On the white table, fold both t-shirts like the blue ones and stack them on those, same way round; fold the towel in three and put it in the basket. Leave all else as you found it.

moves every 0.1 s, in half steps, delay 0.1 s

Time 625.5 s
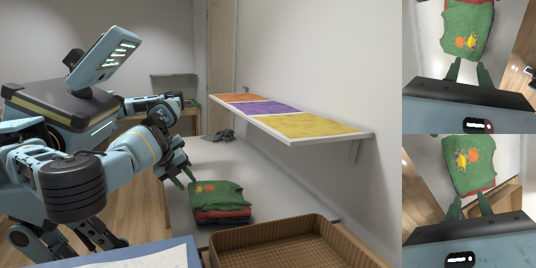C520 R487615425551584520584447510038e443561339 L483615455554584493416554490037e466562536

hold
B500502501
B501504502
B502507504
B502510506
B502512508
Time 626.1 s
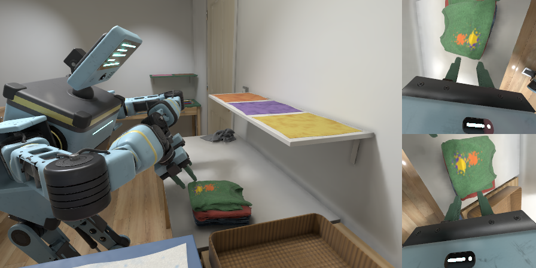C520 R488615430550584521584447511038e445561343 L484615460555584494416554489037e466562540

B503515509
B504518511
L502500501 B504520512
B504522514
B505525515
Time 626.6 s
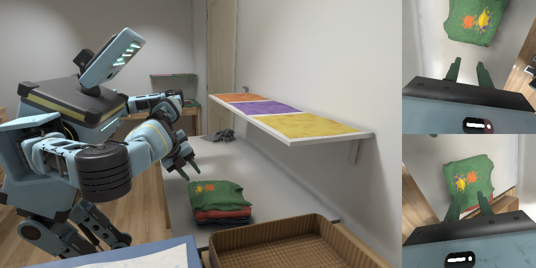C520 R491615445549584523583447514038e452561356 L486615475555584496417554486037e464562554

B506527516
B506529517
B506531519
B506533520
B506534521
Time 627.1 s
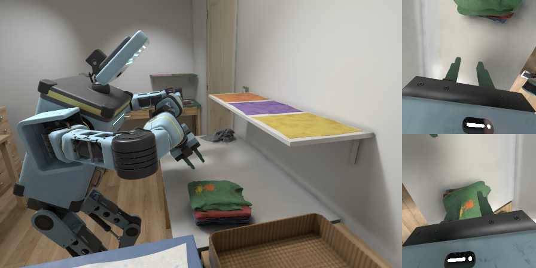C520 R496615470548584526582447520038e462561379 L488615499555584500418554480037e461562577

B507535521
B507536522
B507537523
B507538523
B507539523
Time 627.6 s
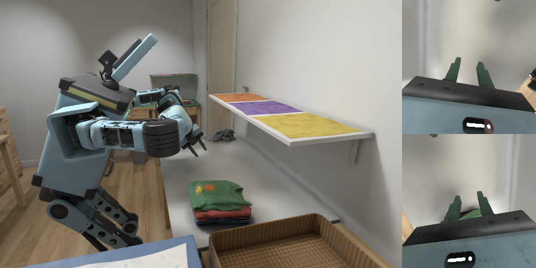C520 R498615501545584530580447527038e473561407 L488615530555584505420554473037e454562605

B508539524
B508539524
B507539524
B507539524
B507538523
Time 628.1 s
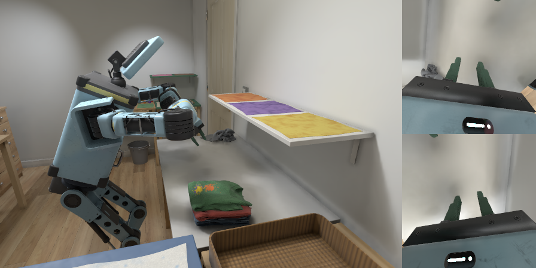C520 R498615535542584534577447535038e482561439 L485615563554584510423554466037e445562634

B507537522
B507537522
B507536522
B507534521
B507533521
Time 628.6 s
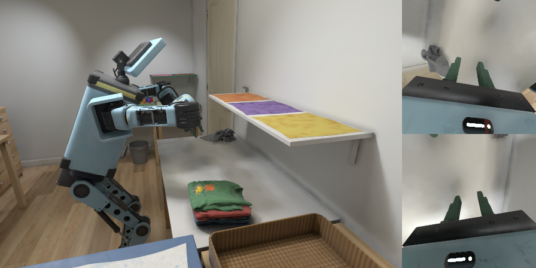C520 R495615566539584538574447541038e487561469 L480615592553584514426554459037e434562660

B506532519
B506530518
B505528517
B505526516
B505524514
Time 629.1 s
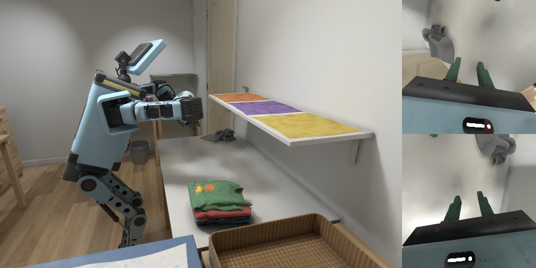C520 R490615591537584540571447546038e489561494 L474615616552584518429554454037e423562680

B504521513
B504519512
B503516510
B503513508
B502511506
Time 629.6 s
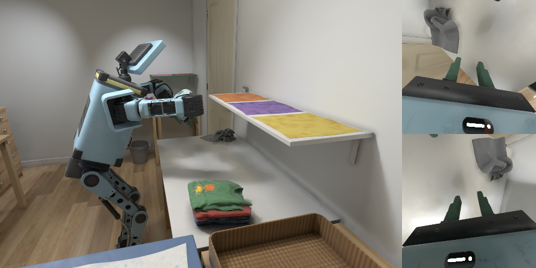C520 R487615606535584542569447549038e490561509 L469615630551584520431554451037e416562692

B502508505
B501505503
hold
hold
R519510505501506498500 L513508510499500504500
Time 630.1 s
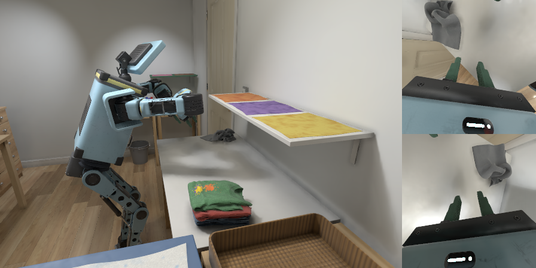C520 R486615609534584542569447550038e490561512 L468615633551584520432554451037e414562695

R539518515501510496500 L525518520497498510500
R550524521499514494500 L534526529496496512500
R552524520501516493500 L536526528496498512500
R554528522501516493500 L535526530496498515500
R557528521502516491500 L538526529496498515497
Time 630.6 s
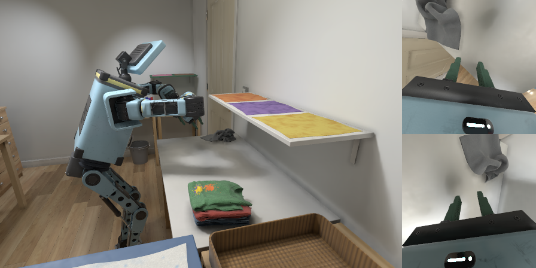C520 R499621614544582537572443540038e491566519 L477621640540590518427544447037e413566696

R561528522502518491500e503514535 L540528531495498514500
R560528524502518494500e503512532 L540530531495496514500
R560528524502516494500e502516537 L540528533496496515500
R558530520502516491500 L538528532496498515500
R555526520502516491500 L537528531495498514500
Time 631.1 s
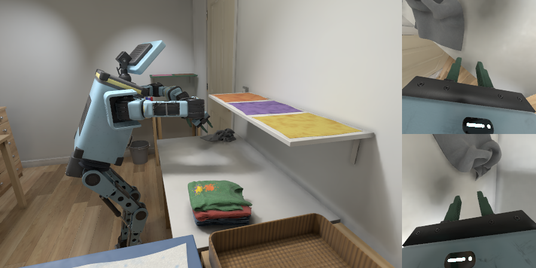C520 R516629621555578530573437528038e492571528 L487629649526595515423530444034e416570693

R552524520501516493497 L536524528496498512500
R549522518501514493497 L533522526497498510500
R542520515502512494500 L527520521497498510500
R524512508 L516512512
L505502504
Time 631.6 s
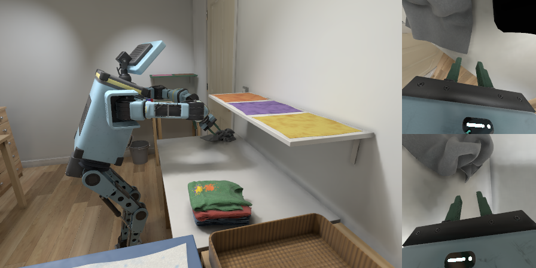C520 R527635625562575524573434519035e491575536 L495635655517598512422520441034e420574688

hold
hold
hold
hold
hold
R502506504498504499500 L511508509496500502500e500500497
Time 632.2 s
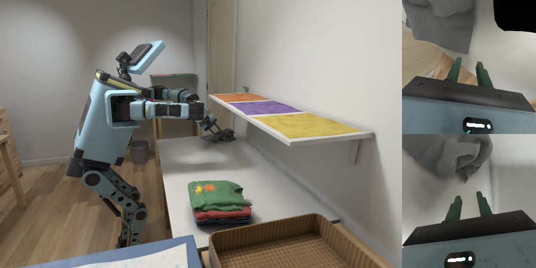C520 R527635625562574525572433519035e491575536 L495635656517598512422521441034e419574688

R505512509496506499500 L522518517489500504500e503508492
R507516513496506499500 L525524520484500505500
R509518512496506499500 L525526520482500504497
R511520511496508499500 L524526518483500502500
R513522513497508498500 L519528515482502504500
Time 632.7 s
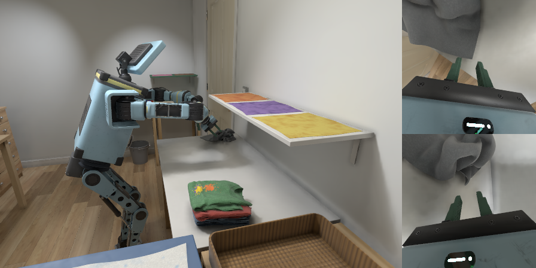C520 R530639628564575517573434516035e490578544 L501641661513599499421510439034e421579685

R515526514497508498500 L514530508482502504500
R516526512496508499500 L509532505485500503500
R516526512 L506530502490500503500
R517526513 L501530498
R517526511 L498530499
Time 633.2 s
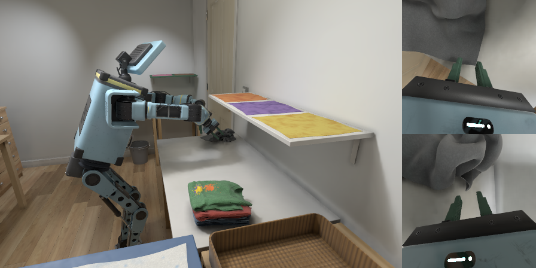C520 R534647632566575512573433514035e487582552 L504649662510599487420500440031e422585681

R517522511 L499528502500500500500
R509514507 L502516501
hold
hold
hold
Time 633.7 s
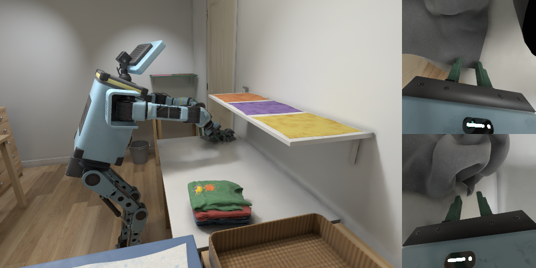C520 R536650633566574512573433514035e486584554 L504653662510599487420500440031e422587680

R506502502 L500502500
R514506505 L502504501
R516510505 L503506500
R519508505 L501506498498500499500
R519506505 L501506498
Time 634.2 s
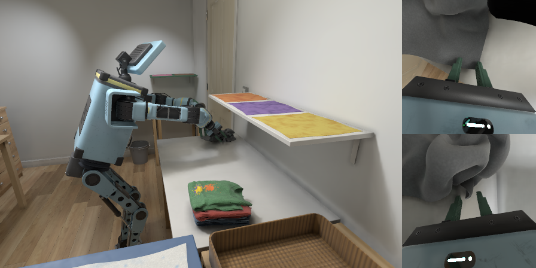C520 R540651634566574512573433514035e485586556 L504654662510599486420500440031e423588680

R519506505 L500504500
R518504503 L500504500
R516502502
hold
hold
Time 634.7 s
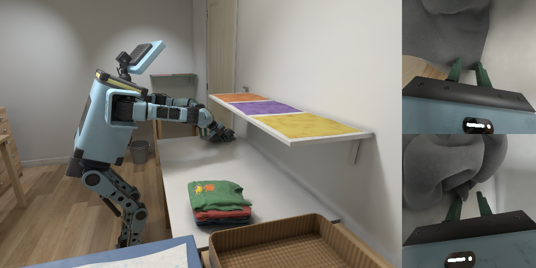C520 R544652635566575512573433514035e484587559 L504655662511598486420500440031e422588680

R500500500
hold
R500500500500502500494
R500502500
hold
R502500501
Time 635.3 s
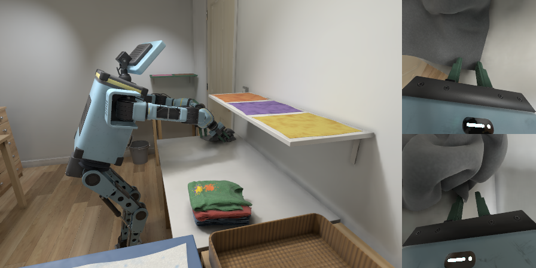C520 R544653635566575512573433514029e484587559 L504655662511598486420500440031e422588680

R502500501501500498494
hold
hold
hold
R501500498499500502493
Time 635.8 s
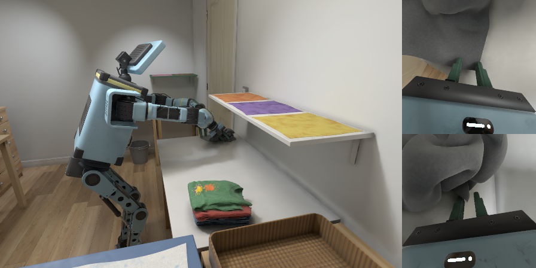C520 R544653635566574512573433513023e484587559 L504655662511598486420500440031e422588680

hold
hold
hold
R502500501501500498494
hold
R500502500500498500497
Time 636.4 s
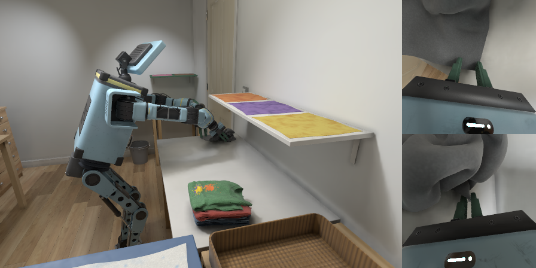C520 R544653635566574512573433513010e484587559 L504655662511598486420500440031e422588680

hold
R500500500500500500505
hold
hold
hold
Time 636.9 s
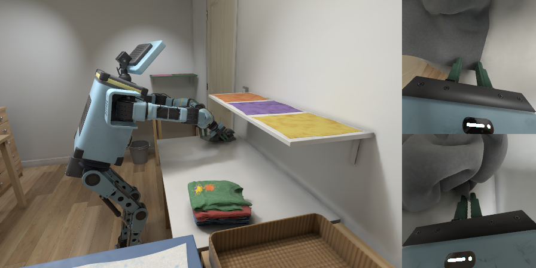C520 R544653635566574513573433514009e484587559 L504655662511598486420500440031e422588680

R500500500500500500495
hold
R500502500
hold
hold
hold
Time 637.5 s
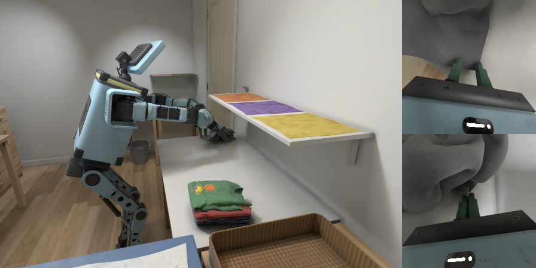C520 R544653635566574513573433514003e484587559 L504655662511598486420500440031e422588680

R500500500500500500490
hold
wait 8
L500502500
L501504498
L501504498
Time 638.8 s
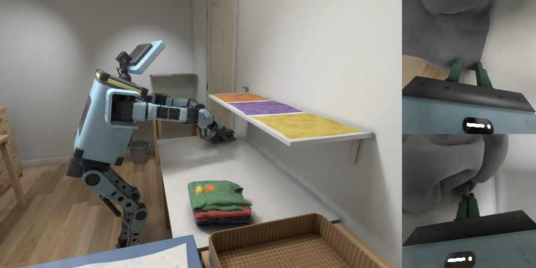C520 R544653635566574513573433514003e484587559 L504656662511598486420500440031e423588679

L500504500
L500504500
L500504500
L500504500500502500496
hold
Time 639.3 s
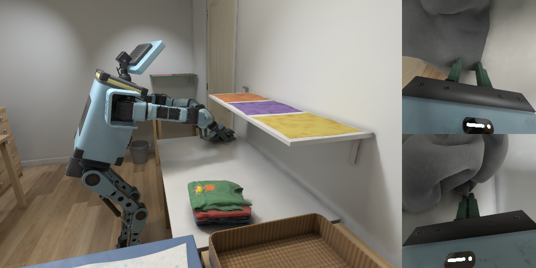C520 R544653635566574513573433514003e484587559 L504656662511598486420500440028e423589679

L500504500
hold
L500504500500500500497
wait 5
L498506499
hold
L500504500499500502497
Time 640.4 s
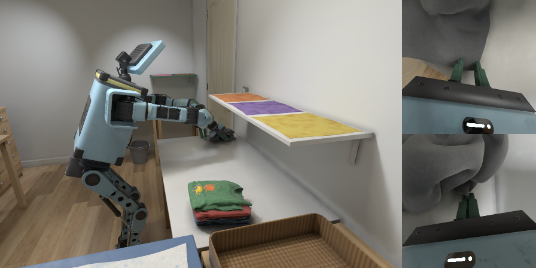C520 R544653635566574513573433514003e484587559 L504656662511598486420501440025e423589679

L500504500499500502496
hold
L498506499500500500503
L498506499500500500497
L500504500500500500496
